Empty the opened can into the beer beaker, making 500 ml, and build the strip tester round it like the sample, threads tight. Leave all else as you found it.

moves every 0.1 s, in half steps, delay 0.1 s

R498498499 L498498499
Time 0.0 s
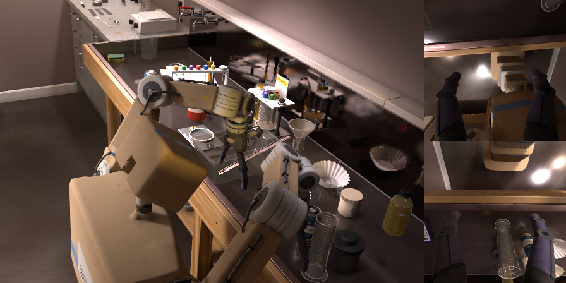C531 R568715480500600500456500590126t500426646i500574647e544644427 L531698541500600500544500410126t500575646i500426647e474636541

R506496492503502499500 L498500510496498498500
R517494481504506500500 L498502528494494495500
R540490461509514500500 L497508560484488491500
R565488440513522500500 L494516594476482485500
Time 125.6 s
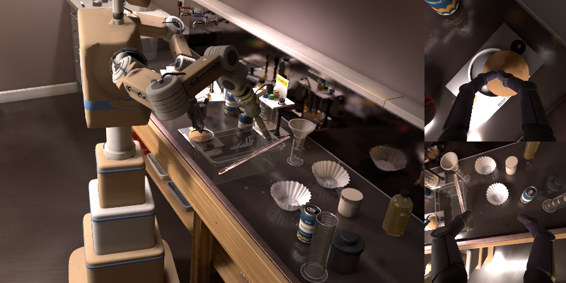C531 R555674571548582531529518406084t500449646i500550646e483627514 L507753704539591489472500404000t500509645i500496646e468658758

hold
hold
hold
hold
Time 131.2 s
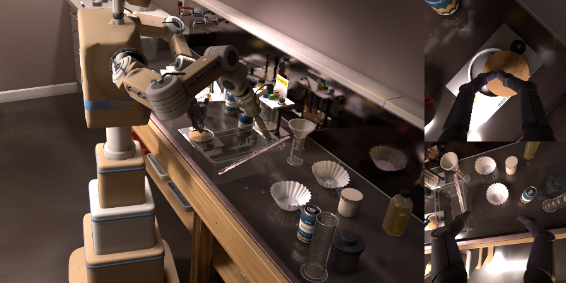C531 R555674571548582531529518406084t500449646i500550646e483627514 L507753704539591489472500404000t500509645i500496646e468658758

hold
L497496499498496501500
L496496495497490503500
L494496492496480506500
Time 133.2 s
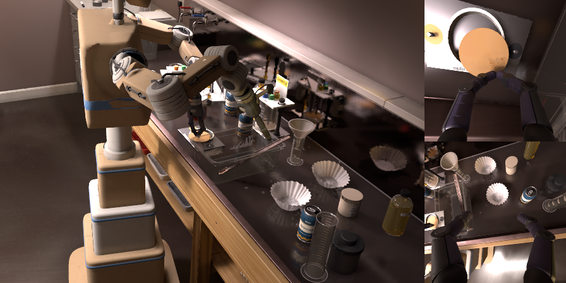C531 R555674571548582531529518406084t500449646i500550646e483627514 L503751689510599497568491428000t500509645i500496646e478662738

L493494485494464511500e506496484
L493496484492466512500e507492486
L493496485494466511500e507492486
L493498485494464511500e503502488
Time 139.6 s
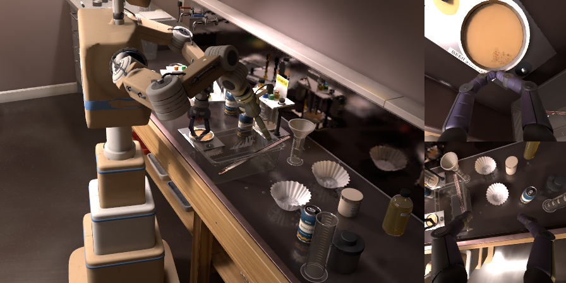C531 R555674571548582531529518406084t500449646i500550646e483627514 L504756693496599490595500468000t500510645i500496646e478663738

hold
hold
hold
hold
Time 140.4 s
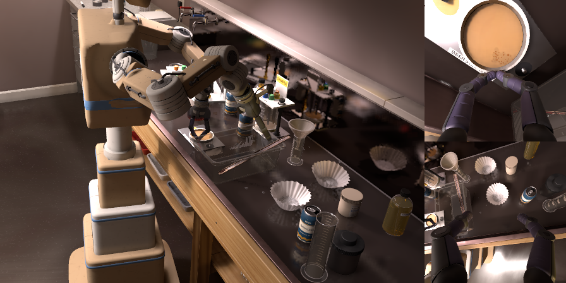C531 R555674571548582531529518406084t500449646i500550646e483627514 L504756693496599490595500468000t500510645i500496646e478663738

hold
Lt500497499
Lt500493497i500511495
L496498502t500485493i500521488
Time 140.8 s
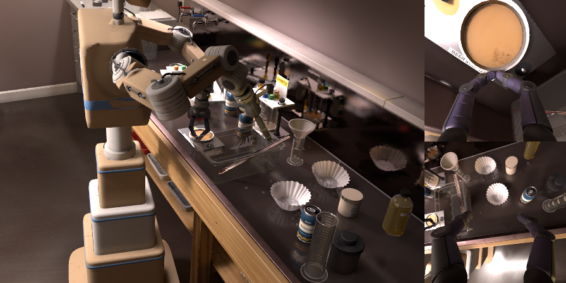C531 R555674571548582531529518406084t500449646i500550646e483627514 L504756693496599490595500468000t500509645i500496646e478663738

Lt500480490i500528482
hold
L496496502t500483490i500526483
L496490502t500495496i500511492
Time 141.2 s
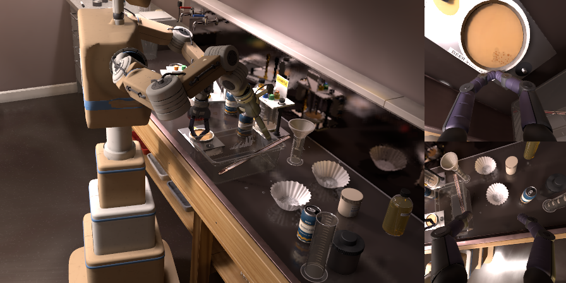C531 R555674571548582531529518406084t500449646i500550646e483627514 L504756693496599490595500468000t500507645i500497646e478663738

L498482501t500518501i500483500
L498470501t500529501i500465501
L498460501t500528502i500465503
L496454502t500519500i500475501
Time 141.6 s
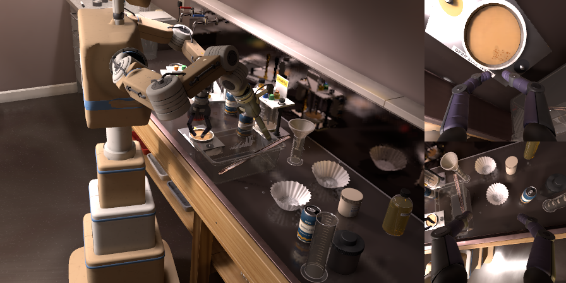C531 R555674571548582531529518406084t500449646i500550646e483627514 L504752693497599490595500468033t500527646i500478646e478661739

L496456502
L496468502500500500500t500503500i500497500
L496480502i500499500e504478500
L498488501
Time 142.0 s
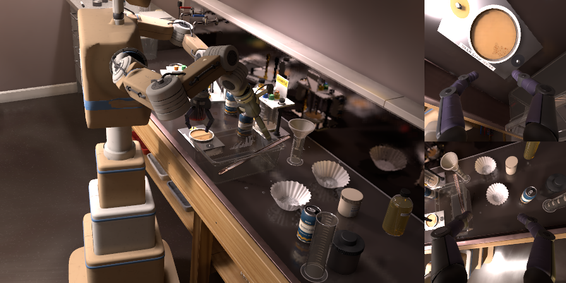C531 R555674571548582531529518406084t500449646i500550646e483627514 L504745693497599490595500468062t500539646i500461647e479656741

Lt500499500i500501500
hold
hold
hold
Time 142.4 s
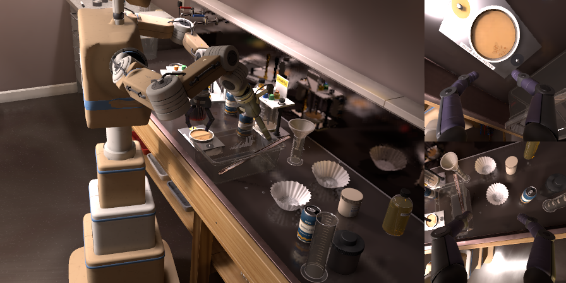C531 R555674571548582531529518406084t500449646i500550646e483627514 L504744693497599490595500468061t500539646i500462647e479654741

L496498502
hold
hold
hold
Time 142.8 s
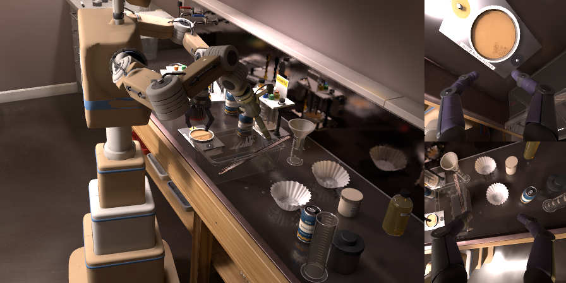C531 R555674571548582531529518406084t500449646i500550646e483627514 L504744693497599490595500468060t500539646i500462647e479654741

hold
hold
hold
hold
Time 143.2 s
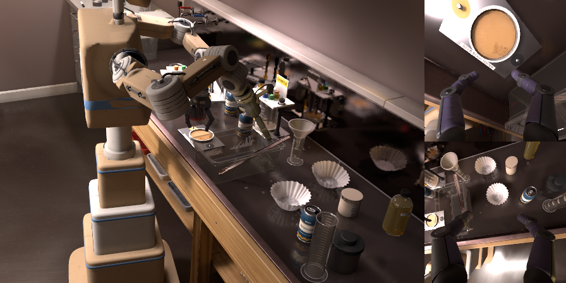C531 R555674571548582531529518406084t500449646i500550646e483627514 L504744693497599490595500468060t500539646i500462647e479654741

hold
hold
hold
hold
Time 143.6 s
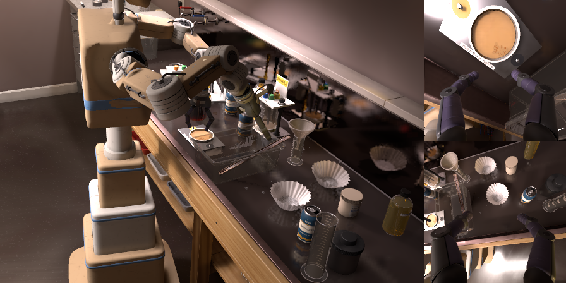C531 R555674571548582531529518406084t500449646i500550646e483627514 L504744693497599490595500468060t500539646i500462647e479654741

hold
hold
hold
hold
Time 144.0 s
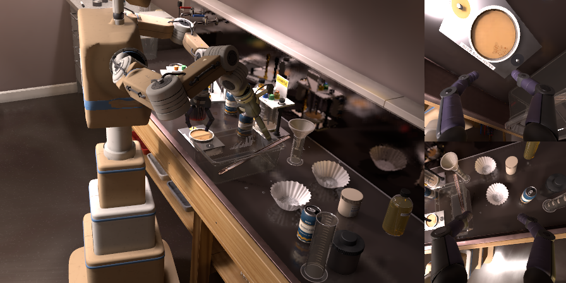C531 R555674571548582531529518406084t500449646i500550646e483627514 L504744693497599490595500468060t500539646i500462647e479654741

hold
hold
hold
hold
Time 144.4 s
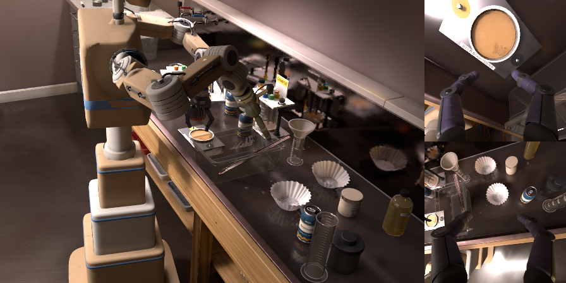C531 R555674571548582531529518406084t500449646i500550646e483627514 L504744693497599490595500468060t500539646i500462647e479654741

hold
hold
hold
hold
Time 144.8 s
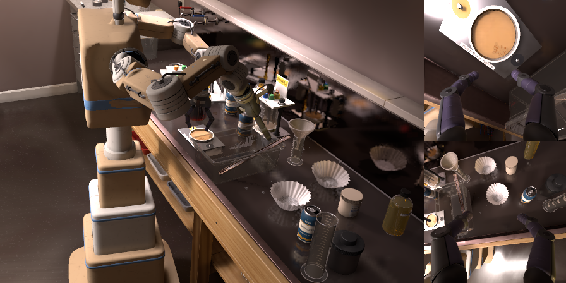C531 R555674571548582531529518406084t500449646i500550646e483627514 L504744693497599490595500468060t500539646i500462647e479654741

hold
hold
hold
hold
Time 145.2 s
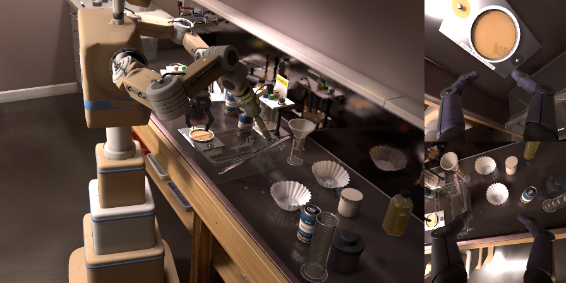C531 R555674571548582531529518406084t500449646i500550646e483627514 L504744693497599490595500468060t500539646i500462647e479654741

hold
hold
hold
hold
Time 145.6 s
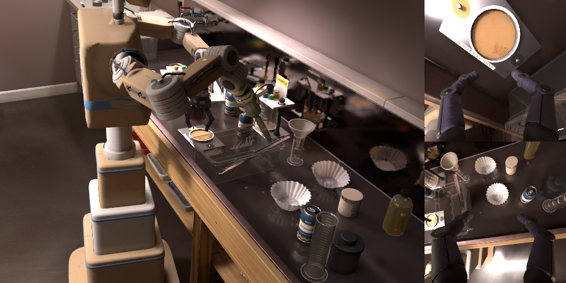C531 R555674571548582531529518406084t500449646i500550646e483627514 L504744693497599490595500468060t500539646i500462647e479654741

hold
hold
hold
hold
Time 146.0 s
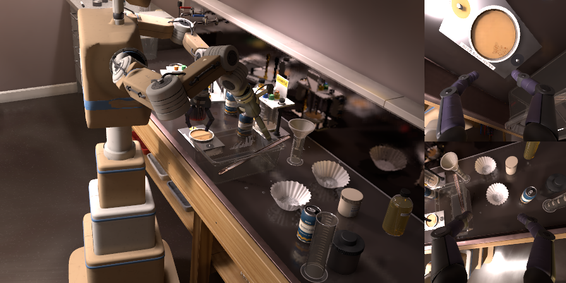C531 R555674571548582531529518406084t500449646i500550646e483627514 L504744693497599490595500468060t500539646i500462647e479654741

hold
hold
hold
hold
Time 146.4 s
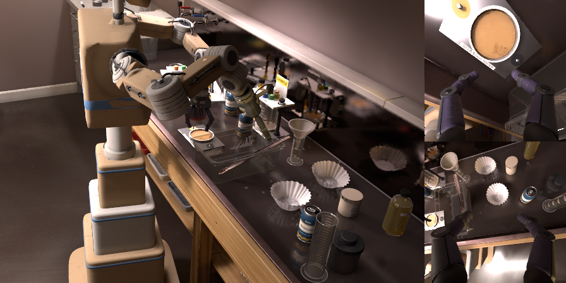C531 R555674571548582531529518406084t500449646i500550646e483627514 L504744693497599490595500468060t500539646i500462647e479654741

hold
hold
hold
hold
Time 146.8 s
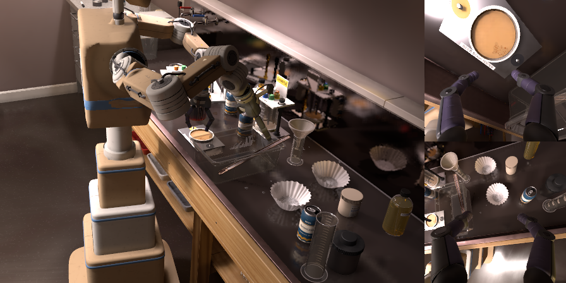C531 R555674571548582531529518406084t500449646i500550646e483627514 L504744693497599490595500468060t500539646i500462647e479654741

hold
hold
hold
hold
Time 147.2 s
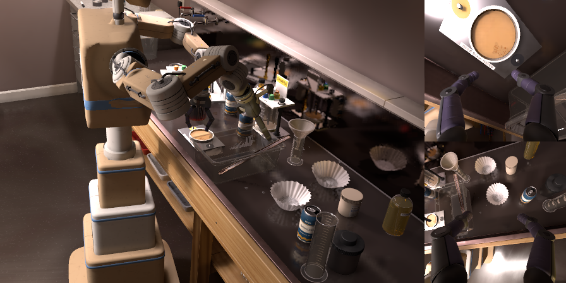C531 R555674571548582531529518406084t500449646i500550646e483627514 L504744693497599490595500468060t500539646i500462647e479654741

hold
E497502
E479510
E452523
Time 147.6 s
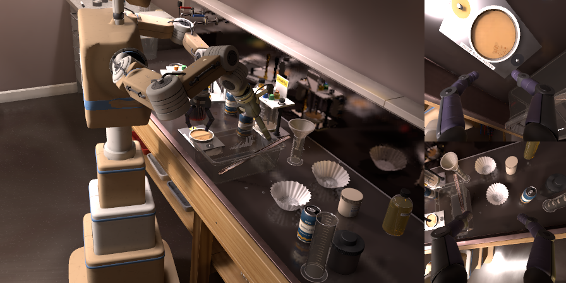C531 R555674571548582531529518406084t500449646i500550646e483627514 L504744693497599490595500468060t500539646i500462647e479654741

E428535
E421538
E437530
hold
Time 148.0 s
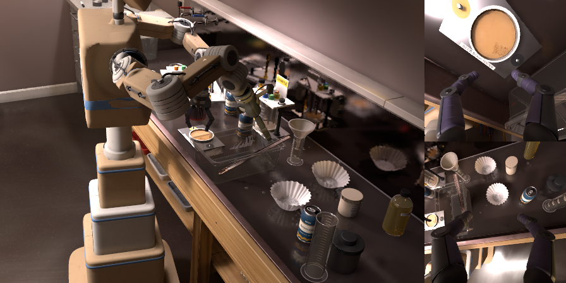C531 R555674571548582531529518406084t500449646i500550646e483627514 L504744693497599490595500468060t500539646i500462647e479654741

hold
hold
hold
hold
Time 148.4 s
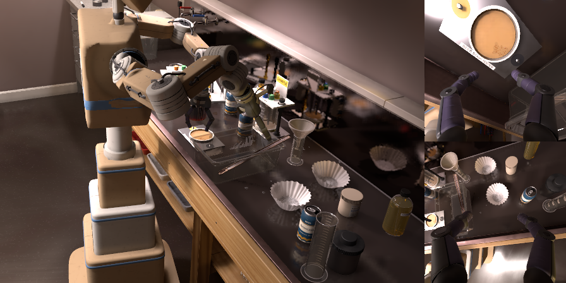C531 R555674571548582531529518406084t500449646i500550646e483627514 L504744693497599490595500468060t500539646i500462647e479654741

hold
hold
hold
hold
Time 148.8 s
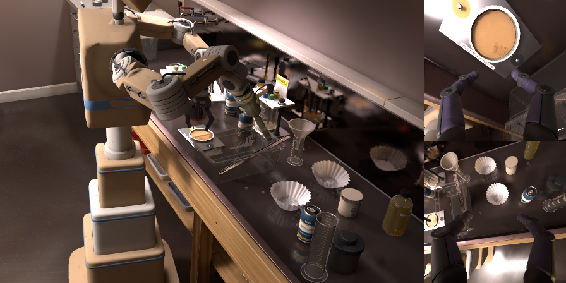C531 R555674571548582531529518406084t500449646i500550646e483627514 L504744693497599490595500468060t500539646i500462647e479654741

hold
hold
hold
hold
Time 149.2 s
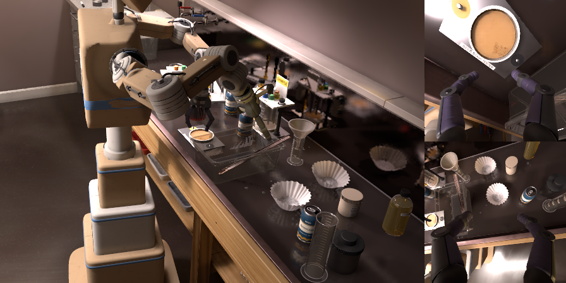C531 R555674571548582531529518406084t500449646i500550646e483627514 L504744693497599490595500468060t500539646i500462647e479654741

hold
hold
hold
hold
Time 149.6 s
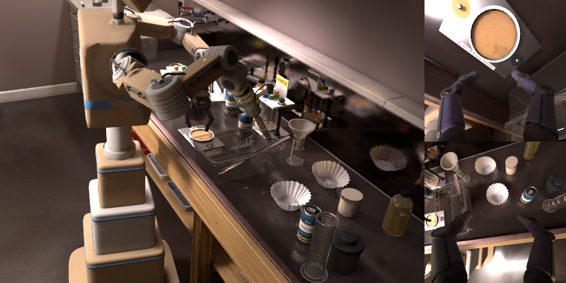C531 R555674571548582531529518406084t500449646i500550646e483627514 L504744693497599490595500468060t500539646i500462647e479654741

hold
hold
hold
hold
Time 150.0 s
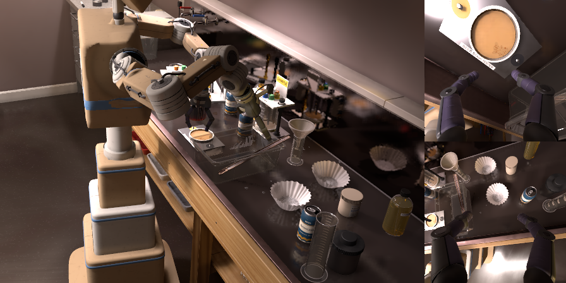C531 R555674571548582531529518406084t500449646i500550646e483627514 L504744693497599490595500468060t500539646i500462647e479654741

hold
hold
hold
hold
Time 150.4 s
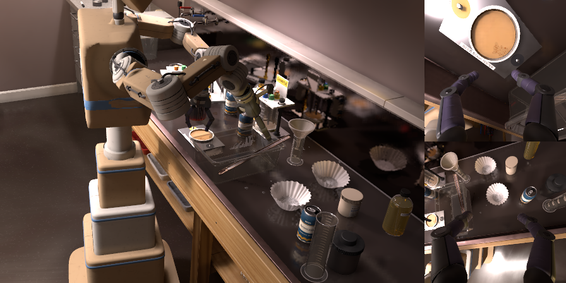C531 R555674571548582531529518406084t500449646i500550646e483627514 L504744693497599490595500468060t500539646i500462647e479654741

hold
hold
hold
hold
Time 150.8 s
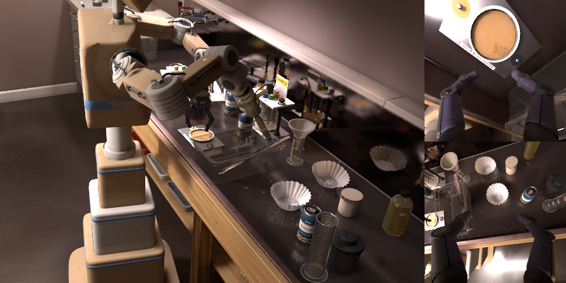C531 R555674571548582531529518406084t500449646i500550646e483627514 L504744693497599490595500468060t500539646i500462647e479654741

hold
hold
hold
hold
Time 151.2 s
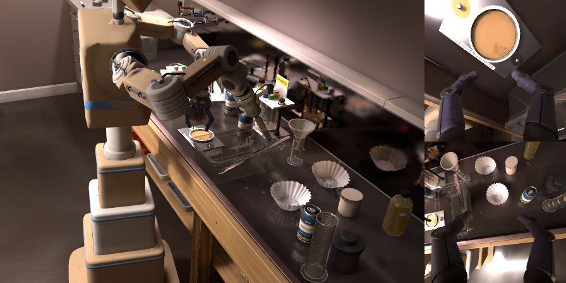C531 R555674571548582531529518406084t500449646i500550646e483627514 L504744693497599490595500468060t500539646i500462647e479654741

L496488513500506497500t500512500i500488500
L495474528500514494500t500524500i500476500
L498456554500528489500t500528500i500471499
L500440575501540484500i500479499
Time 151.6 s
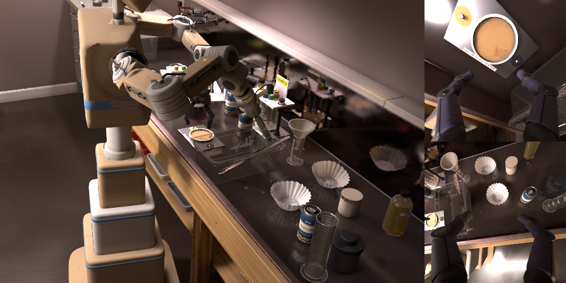C531 R555674571548582531529519406084t500449646i500550646e483627514 L504741696499600490592497461091t500555647i500447648e478652744

L504430590502548480500t500510500i500489499
L506428595505550480500t500504500
L505430599510550479500
L502436605514550477500
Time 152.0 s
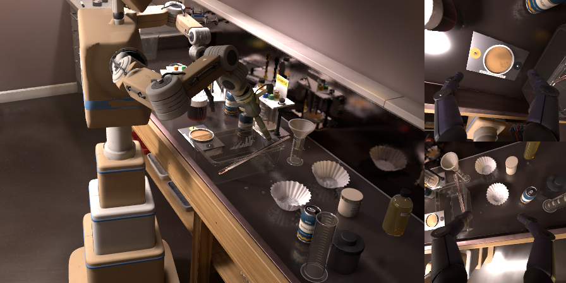C531 R554674571548582531529518406084t500449646i500550646e483627514 L506726715511599492572487432122t500570646i500431647e469642760

L494454613517548477500
L485474619519544480500t500499500
L480492619522540483500
L477502619527536484500
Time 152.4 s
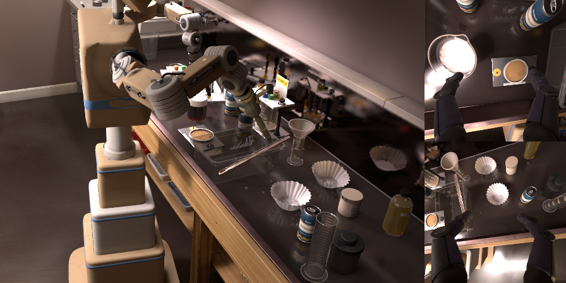C531 R554674571548582531529519406084t500449646i500550646e483627514 L505718739525597498543487411122t500570646i500431647e453636774

L478512598525528488500
L481518571520520491500e454508519
L489522540511512494500
L496520513
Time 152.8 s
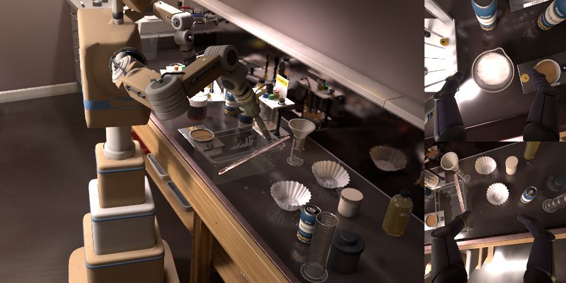C531 R554674571548582531529518406084t500449646i500550646e483627514 L501721759533594507525499403122t500569646i500431647e437638782

L497514500
L499508499
hold
L497500500
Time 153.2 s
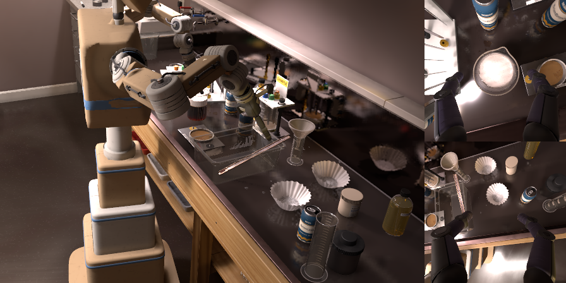C531 R555674571548582531529518406084t500449646i500550646e483627514 L501725759533594508524499403122t500569646i500431647e436639782

hold
hold
hold
hold
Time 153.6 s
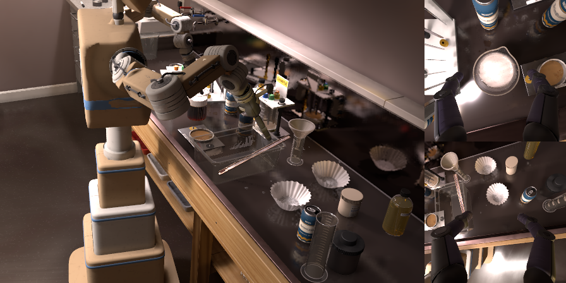C531 R554674571548582531529518406084t500449646i500550646e483627514 L501725759533594508524499403122t500569646i500431647e436639782

hold
hold
hold
hold
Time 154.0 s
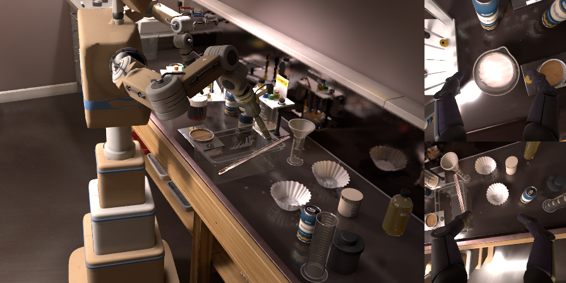C531 R554674571548582531529518406084t500449646i500550646e483627514 L501725759533594508524499403122t500569646i500431647e436639782

hold
hold
hold
hold
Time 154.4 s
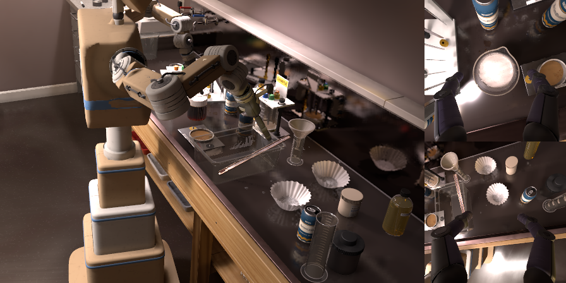C531 R554674571548582531529518406084t500449646i500550646e483627514 L501725759533594508524499403122t500569646i500431647e436639782

hold
hold
hold
hold
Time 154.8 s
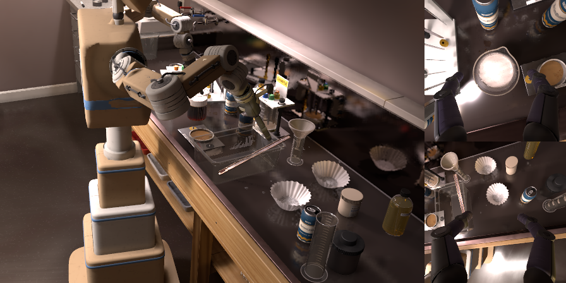C531 R554674571548582531529518406084t500449646i500550646e483627514 L501725759533594508524499403122t500569646i500431647e436639782

hold
hold
hold
hold
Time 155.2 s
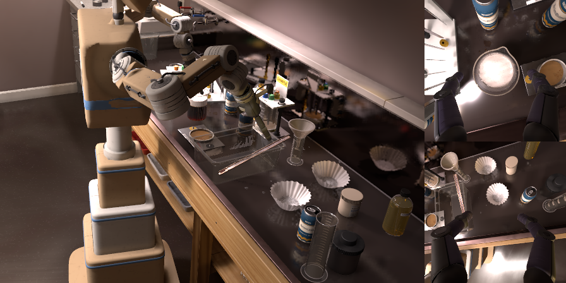C531 R554674571548582531529518406084t500449646i500550646e483627514 L501725759533594508524499403122t500569646i500431647e436639782

hold
hold
hold
hold
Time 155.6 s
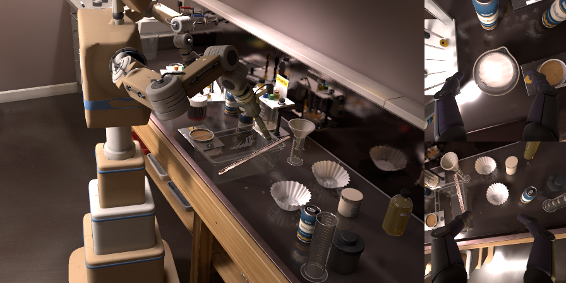C531 R554674571548582531529518406084t500449646i500550646e483627514 L501725759533594508524499403122t500569646i500431647e436639782

hold
hold
L497500500
L497504500
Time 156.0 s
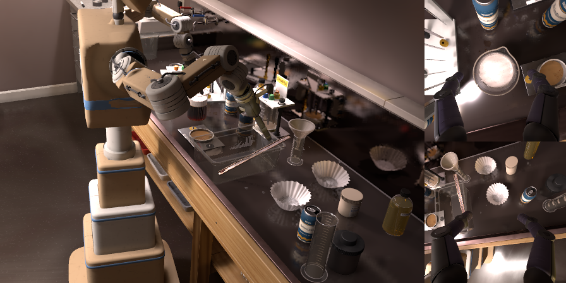C531 R554674571548582531529518406084t500449646i500550646e483627514 L501725759533594508524499403122t500569646i500431647e436639782

L496512499503500500500
L496522499
L496538499
L497546500
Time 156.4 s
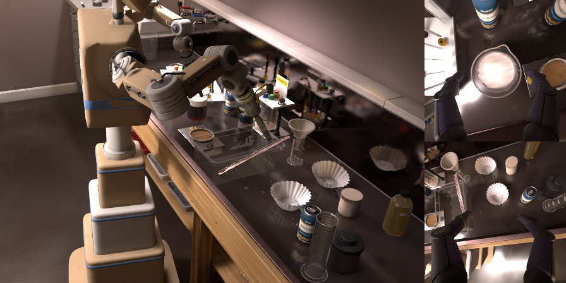C531 R554674571548582531529518406084t500449646i500550646e483627514 L501729759533594509524501403122t500569646i500431647e437641782

L497542500
L497530500
L497516500
L497504500
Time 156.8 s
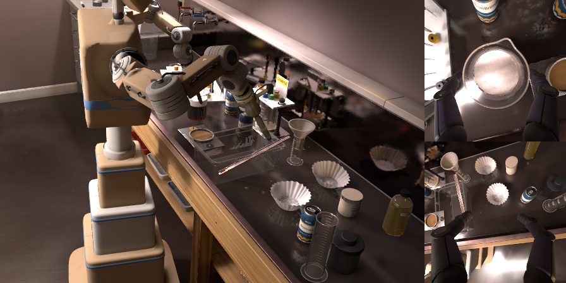C531 R554674571548582531529518406084t500449646i500550646e483627514 L501737759533594509524501403122t500569646i500431647e439646782

hold
hold
hold
hold
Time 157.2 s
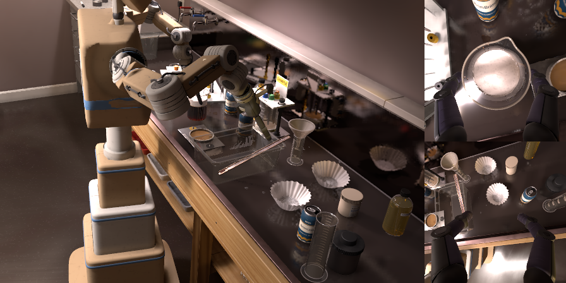C531 R554674571548582531529518406084t500449646i500550646e483627514 L501738759533594509524501403122t500569646i500431647e438646782

hold
hold
hold
hold
